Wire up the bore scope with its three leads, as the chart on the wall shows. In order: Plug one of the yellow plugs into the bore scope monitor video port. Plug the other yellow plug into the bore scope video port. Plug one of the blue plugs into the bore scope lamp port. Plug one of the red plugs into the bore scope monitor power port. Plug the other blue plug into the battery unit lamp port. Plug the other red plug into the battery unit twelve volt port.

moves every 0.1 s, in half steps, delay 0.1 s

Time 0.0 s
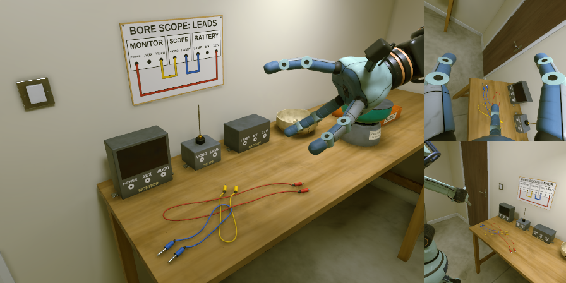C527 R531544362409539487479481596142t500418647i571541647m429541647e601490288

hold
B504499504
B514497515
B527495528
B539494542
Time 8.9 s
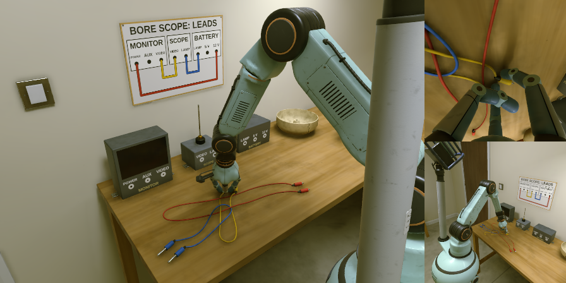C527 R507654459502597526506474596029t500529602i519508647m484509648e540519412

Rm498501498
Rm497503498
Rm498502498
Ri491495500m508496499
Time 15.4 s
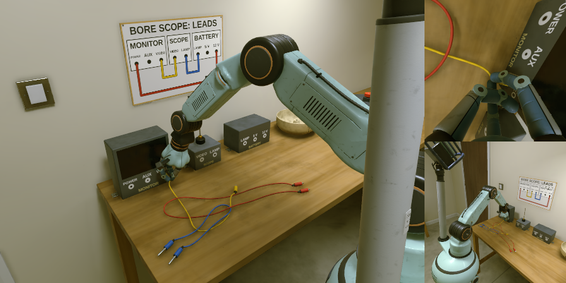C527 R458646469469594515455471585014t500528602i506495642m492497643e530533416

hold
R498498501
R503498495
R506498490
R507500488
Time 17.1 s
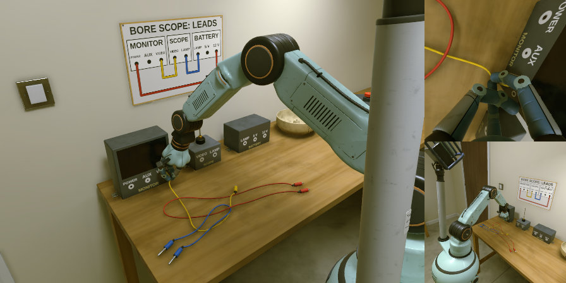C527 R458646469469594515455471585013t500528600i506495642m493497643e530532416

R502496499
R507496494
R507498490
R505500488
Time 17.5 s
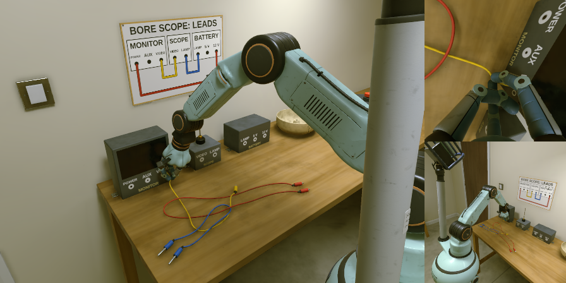C527 R459645469468594516455471584012t500528600i507497643m493499643e531531416

R501500489
R498500494
R496502501
R498506507
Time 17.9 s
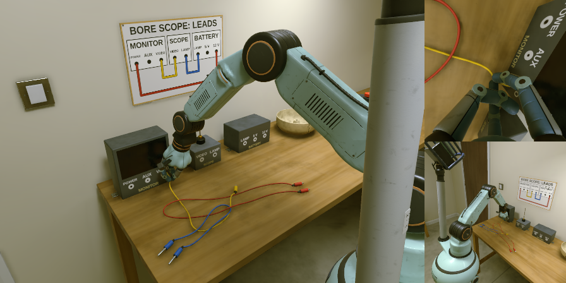C527 R459645467468594516455471584012t500528600i507499643m493501643e531530415

R498506509
R496506509
R494502510
R491498511
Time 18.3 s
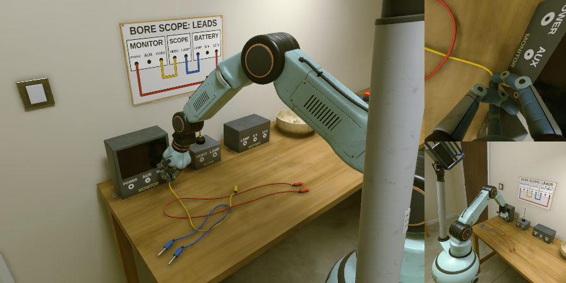C527 R458647468469594516455471585012t500528600i507498643m493500643e530532416

hold
hold
hold
R500498500
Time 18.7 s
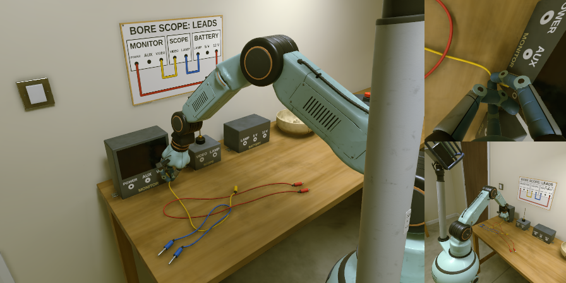C527 R458647469469594515455471585013t500528600i506495642m493497643e530533416

R505498495
R507500490
R507498488
R501490489
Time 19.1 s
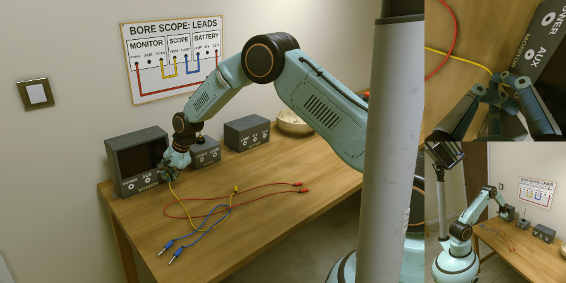C527 R459647468468594516455471584012t500528600i507498643m493500643e531532416

R495484491
R496490499
R498500507
R498506509
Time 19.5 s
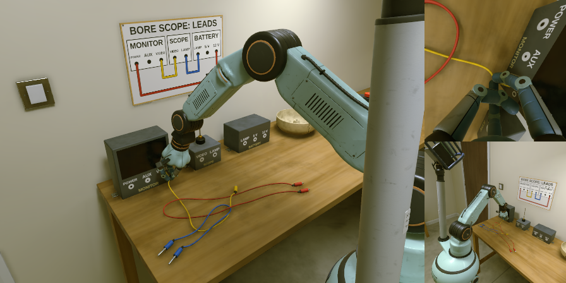C527 R458644467468594516455471584012t500528600i507499643m493501644e531530415

R496506509
R493504510
R491500511
hold
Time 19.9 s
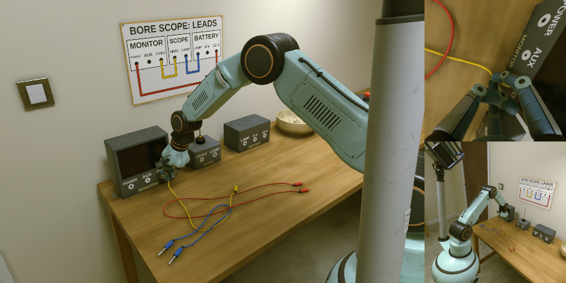C527 R457646468469594515455471584012t500528600i506497643m493499643e530532416

R496498507
hold
hold
R500498485
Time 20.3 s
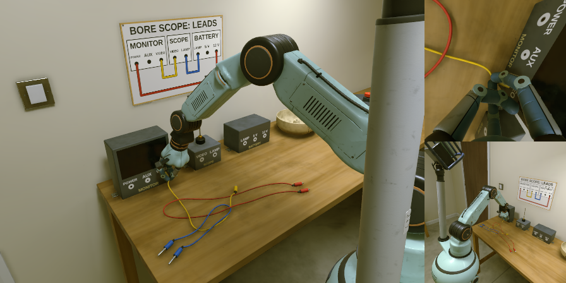C527 R457646469469594515455471584013t500528600i506496642m493498643e530533416

R503498466
R495502454
R483504455
R486504471
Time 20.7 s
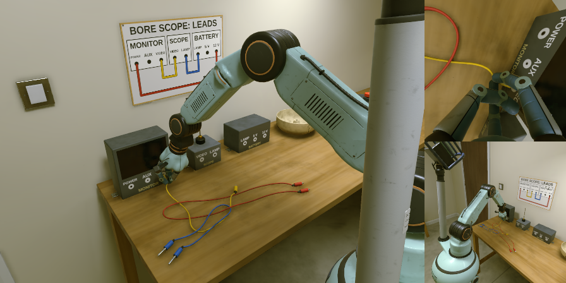C527 R456646462468594516455470584012t500528600i506499643m493501643e530530413

R495502491
hold
hold
R504490491500498494500
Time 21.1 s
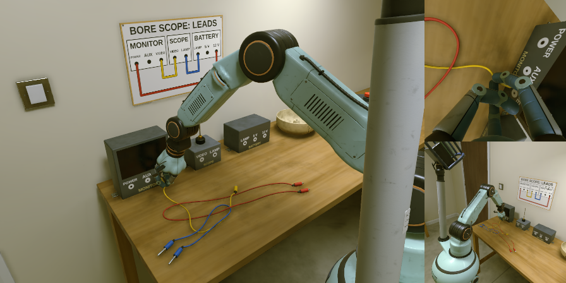C527 R455646459468594516455471584012t500528600i507499643m493501643e529530412

R510482483503498487500
R510498483507498481500
R505522488508496477500
R500532492507496481500
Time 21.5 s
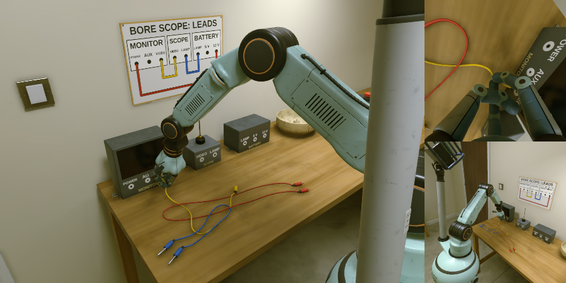C527 R457645456478596519450473582012t500528600i507499643m493501643e528528409

R501530496505498488500
R501528498
R502526499
R500516500
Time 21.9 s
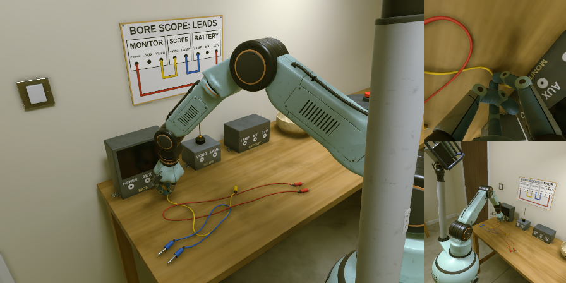C527 R458652455485597521447474581012t500528600i507499643m493501643e524533409

R500506500
hold
hold
hold
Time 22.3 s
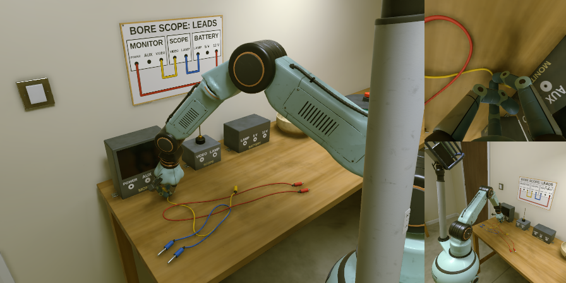C527 R458653456485597521447474581012t500528600i507499643m493501643e523534409

Ri506504501m493504501
Ri508504500m493504500
Rm492504499
Rt500500501i508505500m491506501
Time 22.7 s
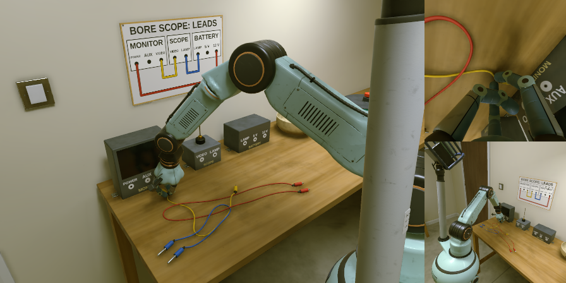C527 R458653456485597521447474581018t500528600i511502643m489504643e523534409

Ri509508502m494505502
Rt500500502i506508503m497504503
Rm500502503
hold
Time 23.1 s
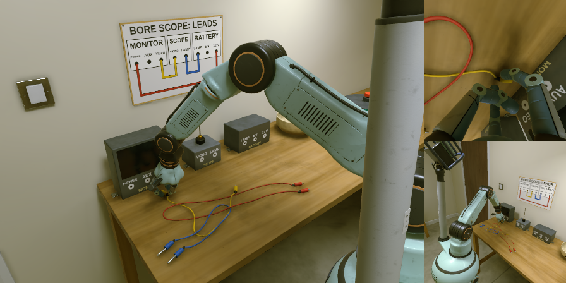C527 R458653456485597521447474581031t500528601i520509645m482509645e523534409

Ri500501501
Rm501500500
hold
hold
R500474500
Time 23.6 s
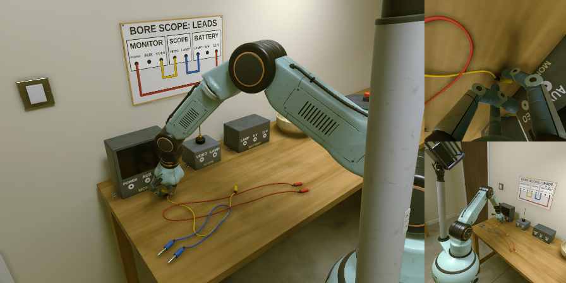C527 R458653456485597521447474581031t500528602i520511647m483510647e523534409

R500450500500496500500
R501444502502484499500
R502452506501472498500
R500462506499472498500
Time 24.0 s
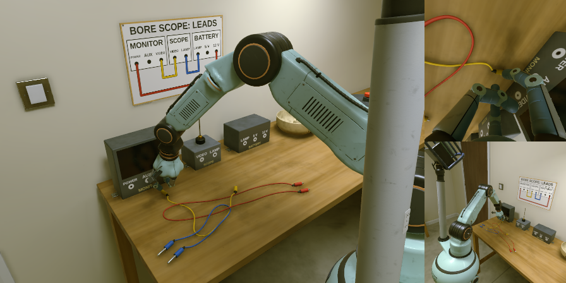C527 R458645456484596521443474578031t500528602i520511647m483510647e526529408

R499472504500478500500
R501486502500486500500
hold
hold
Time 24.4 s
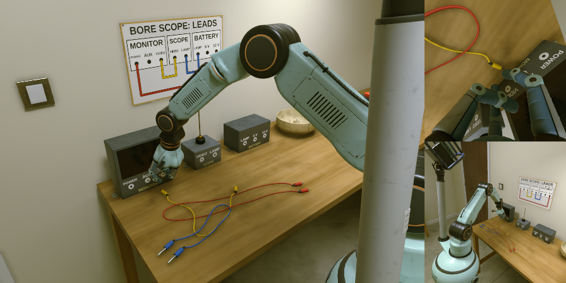C527 R458639457481597518430474567031t500528602i520511647m483510647e529526408

hold
R501522502
R501546502500498500500
R500558500500496500500
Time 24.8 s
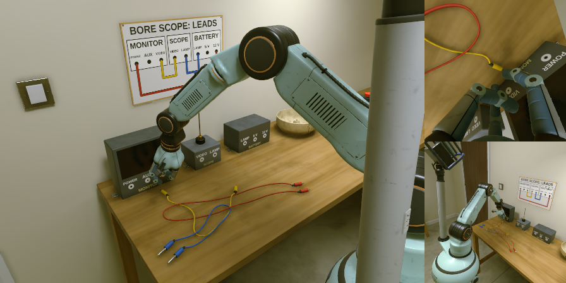C527 R458642457481597518430474567031t500528602i520511647m483510647e528527408

R500556500
R502544499500498500500
R502528499
R500520500
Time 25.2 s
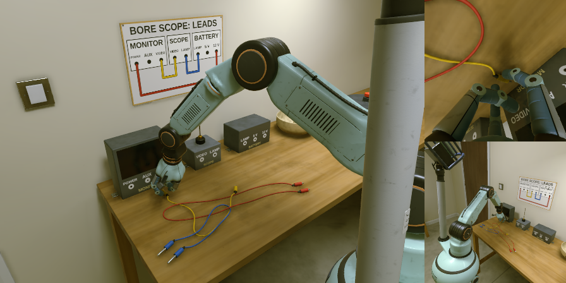C527 R458653457481597517429475565031t500528602i520511647m483510647e525533411

R500516500
R500510500500498500500
hold
R500504500500500500500
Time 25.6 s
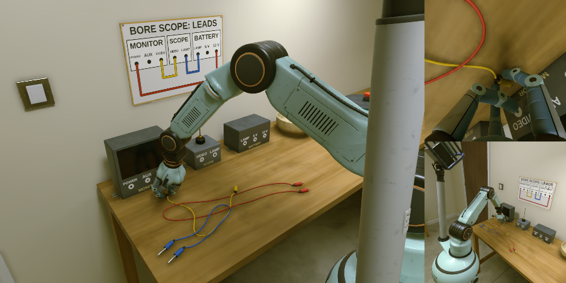C527 R458655457481597517428474565031t500528602i520511647m483510646e524535411

Rm500500501
hold
R499502498
R501500496m499501502
R501498496498498501500
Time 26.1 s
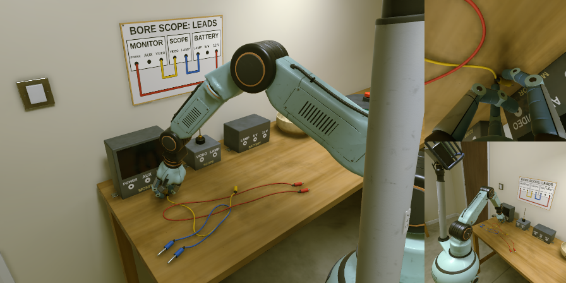C527 R458655457481597518428474565031t500528602i520511647m484510647e524535411

Rm499500501
Rm500499499
Rm501498497
hold
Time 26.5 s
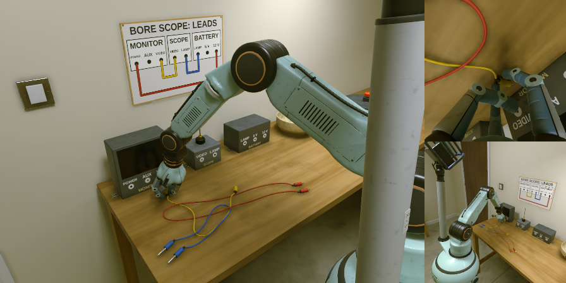C527 R458655456480597517428474564031t500528602i520511647m483510648e524535411

R500498500i492496500m508495498
Ri488494497m513493495
Ri488493496m513493495
Ri487493495m513493494
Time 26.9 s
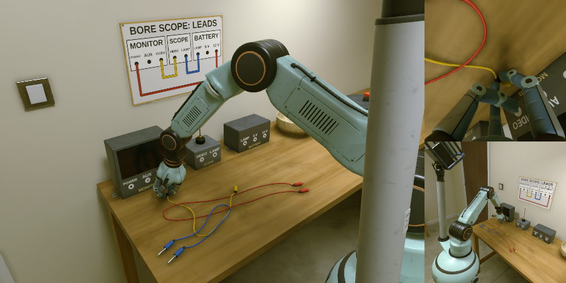C527 R458654456480597517428474564018t500528602i512507646m492504643e524534411

Ri488493494m511494494
Ri487494494m513495492
Ri488496495m513497493
Rt500500498i489498495m513499493
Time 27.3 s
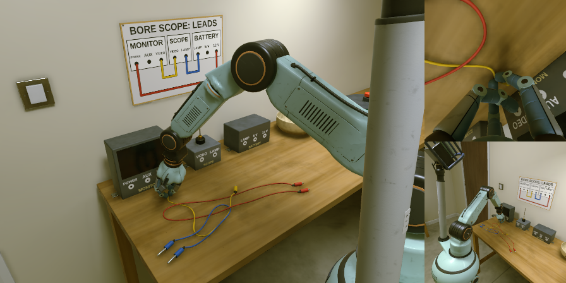C527 R458654456480597517428474564013t500528602i509502645m494499643e525534411

hold
Rt500500499
Rt500500501
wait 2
R500478500
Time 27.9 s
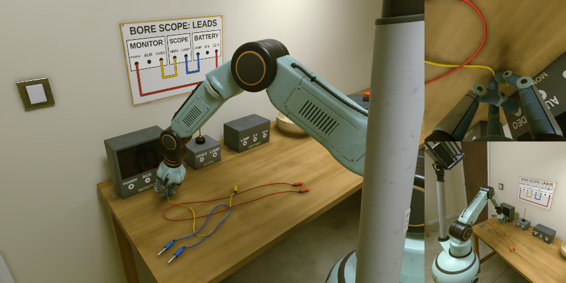C527 R458654456480597517428474564013t500528601i509502645m494499643e525534411

R505454496499502502500
R522446483492506508500
R535456476485512514500
R524478495482512517500
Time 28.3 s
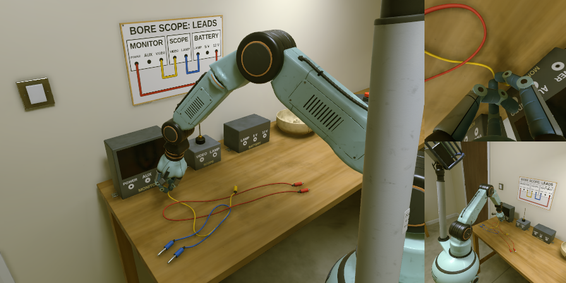C527 R460647455478596515430474566013t500528602i509502645m494499643e529528410

R502500522484510517500
R482512538490506509500
R474512540497502503500
R480508526
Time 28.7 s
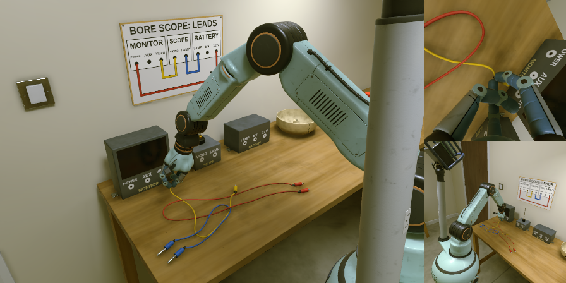C527 R461645457468595507438474574013t500528601i509502645m494499643e532527413

hold
R501500502
hold
R501498502
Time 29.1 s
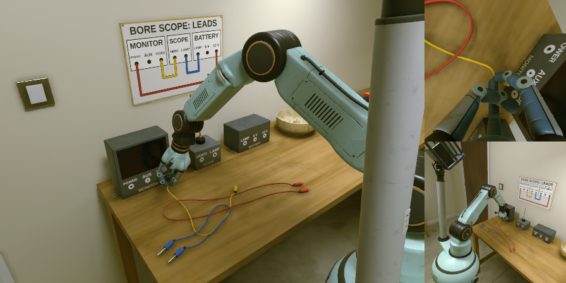C527 R459646460468595507438474574013t500528602i509502645m494499643e531530415

R503492512500502500500
R506488523
R504492528
R501502525
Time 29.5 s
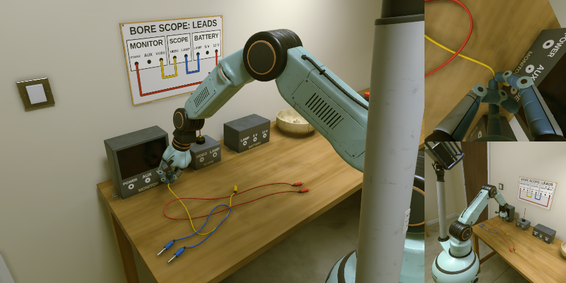C527 R459644463468595507439474575013t500528601i509502645m494499643e532530416

R497506519
R496508514
R495508512
R496506509
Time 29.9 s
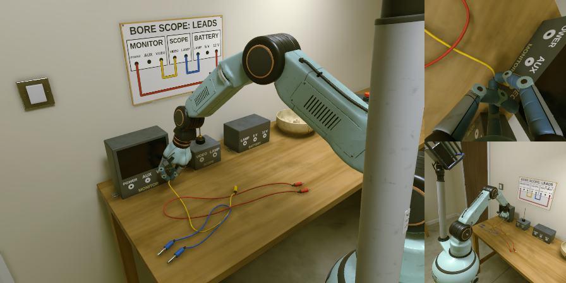C527 R459645468468595507439474575013t500528601i509502645m494499643e531533418

R494502510500502500500
R491498511501502502500
R492498508
hold
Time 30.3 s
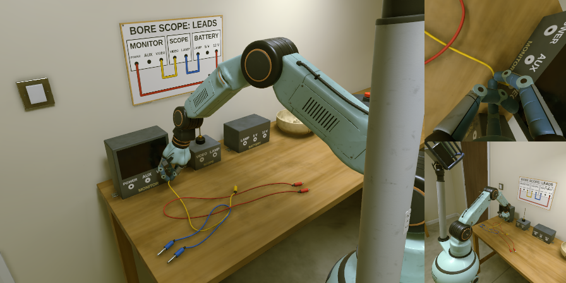C527 R458646469468595507440474575014t500528602i510499644m495497642e531535419

hold
R494500508502504501500
R491502513
R491502513502504501500
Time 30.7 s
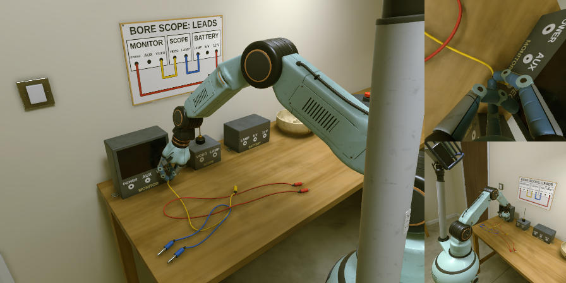C527 R457646470468594508441473576014t500528601i510498644m495496641e530535419

R490502515
R488502516502502501500t500500501i487505496
R488502518i487507497m509504497
R486502518t500500499i487510498m508506498
